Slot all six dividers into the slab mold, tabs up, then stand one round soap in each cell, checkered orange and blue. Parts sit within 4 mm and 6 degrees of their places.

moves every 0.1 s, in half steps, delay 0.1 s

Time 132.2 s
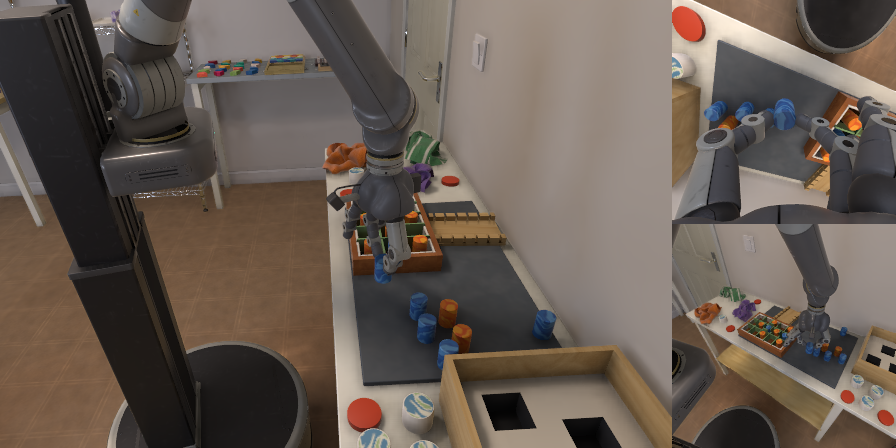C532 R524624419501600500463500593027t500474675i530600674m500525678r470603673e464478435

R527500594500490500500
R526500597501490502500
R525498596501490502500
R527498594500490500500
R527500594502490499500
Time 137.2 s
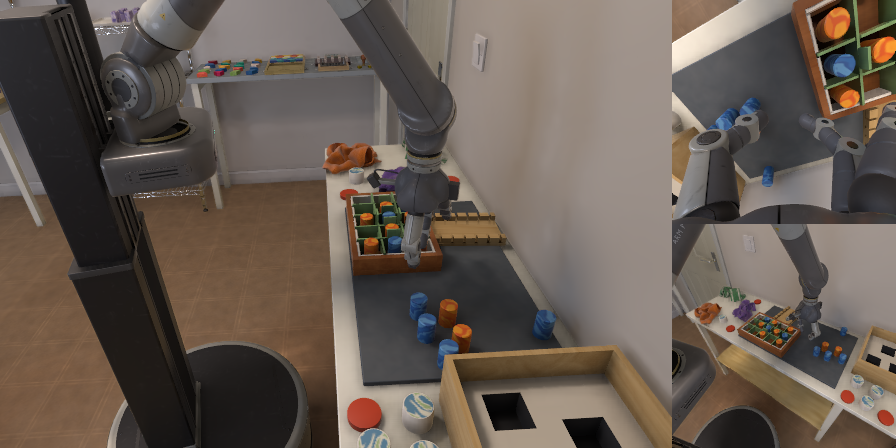C532 R541631423500600500548499588042t500466676i530624657m500531678r470624657e479488441

R496526436500526500500
R497532462499512498500
R498522484
hold
hold
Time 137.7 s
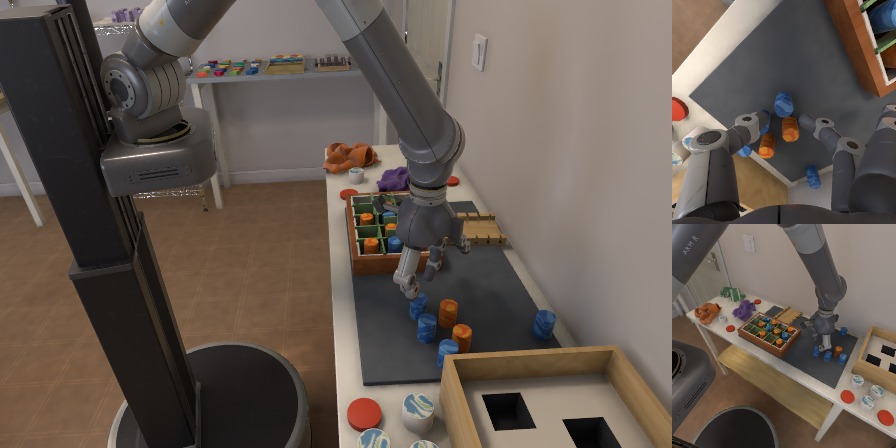C532 R540637411500600500562500579042t500466676i530624657m500531678r470624657e481492436

R500498500500500500500
hold
hold
R500522503
R500542503
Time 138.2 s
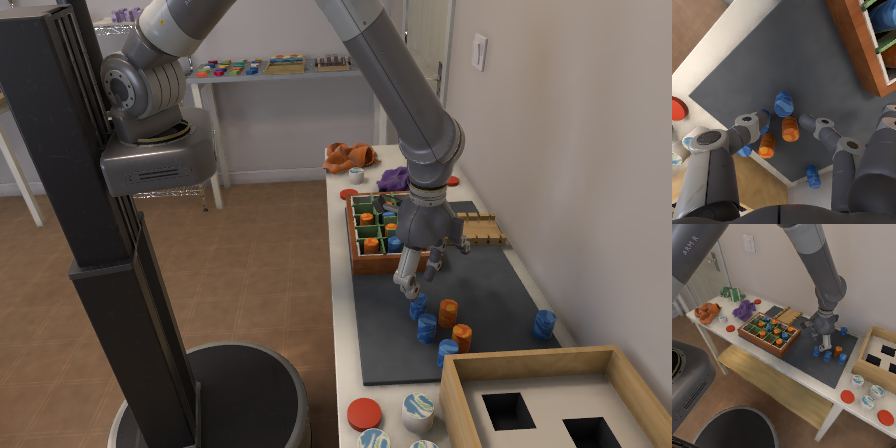C532 R540637411501600500561500579042t500466676i530624657m500531678r470624657e482493436

R501542502
R500528500t500504500m500496500
R498514501t500507500m500494500e509510506
R500506500t500503500i500499501m500495499r500498501e506504508
Rt500502500i500500499m500497500r500500499e502500503
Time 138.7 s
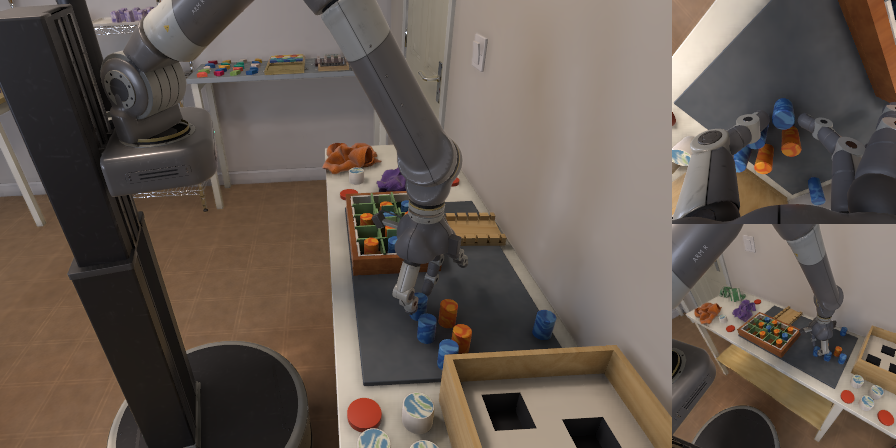C532 R540646411500600500561500579034t500470676i530624657m500527678r470624657e485498436

Rt500504500m500495500r500501499
hold
Rt500504500m500496500
R500496500t500501500i500504496m500497499r500499501
R500482500t500504498i500502498m500492497r500494505
